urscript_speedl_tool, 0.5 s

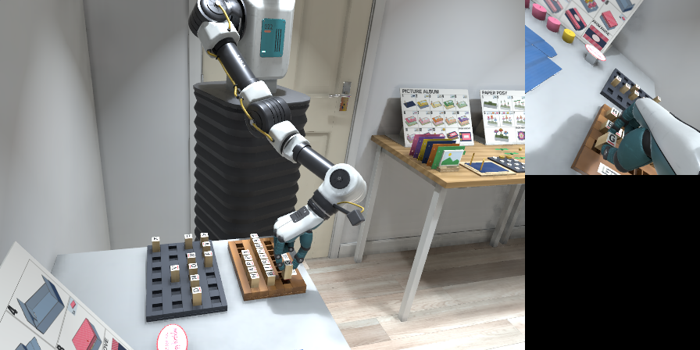R 95 523 685, -5 100 -1, -97 -5 -26, 5, tips 15 32 124, 16 60 125, 7 45 63, -10 42 56, -22 42 51. Base. Camera 578, 3 41 91, 100 -7 0

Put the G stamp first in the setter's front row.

speedl(in_tool([-0.005, -0.001, 0.016, 0.00, 0.00, 0.02]), a=5)
rq_move(255)
set_thumb([0.002, 0.001, -0.001])
set_index([0.000, 0.000, 0.000])
set_middle([0.000, 0.000, 0.000])
set_ring([0.000, 0.002, -0.002])
set_little([0.000, 0.000, 0.000])
set_base([0.000, 0.000, 0.000])
